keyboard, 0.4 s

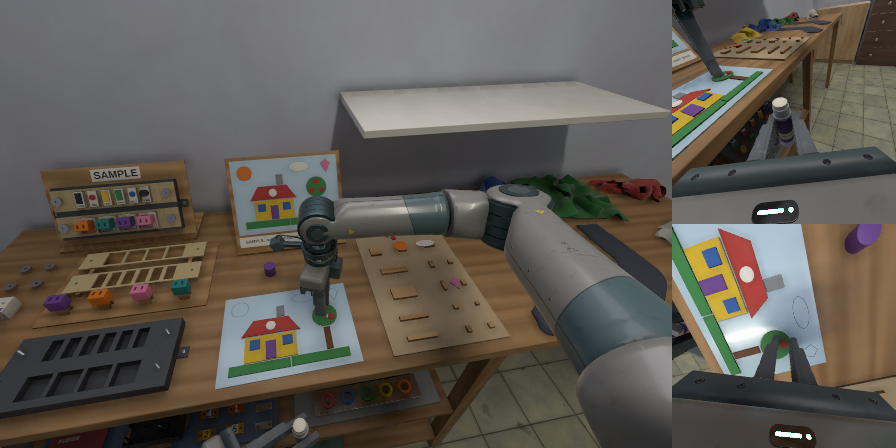R -32 588 414, 0 100 0, 23 0 97, 20. L -56 631 174, 70 42 58, 64 0 -77, 27. Base. Head -12 39. Camera 1406, 0 63 78, 100 0 0

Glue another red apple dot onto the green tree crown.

R> d32 r22 w39 e3 L> x26
